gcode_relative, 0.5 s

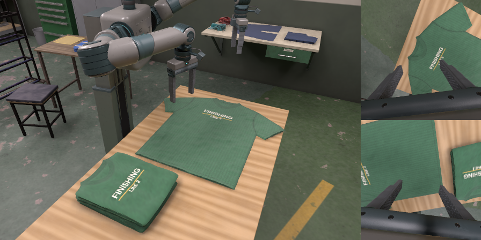R 445 -353 318, 0 0 -100, -49 -87 0, 99. L 607 143 375, 0 0 -100, 40 -92 0, 99. Base. Camera 720 -1303 872, -23 79 -57, 96 29 1

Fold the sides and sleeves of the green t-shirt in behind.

T1 G91 G1 X-24.9 Y-23.8 Z-57.2 A0.1 B0.2 C-18.9 S88.9
T2 G91 G1 X-44.4 Y5.6 Z-72.3 A-0.1 B0.3 C15.5 S89.0
